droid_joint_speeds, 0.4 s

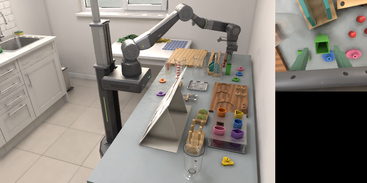R joints -30 67 37 0 76 37, 710 305 967, 0 -1 -100, 11 99 -1, 56. Torso joints 532. Base. Camera 693 -1446 1685, -33 80 -50, 94 35 -6

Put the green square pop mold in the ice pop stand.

[0.01, 0.04, -0.03, 0.02, -0.03, -0.03, 0.54, 0.000, 0.000, 0.000, 0.000]
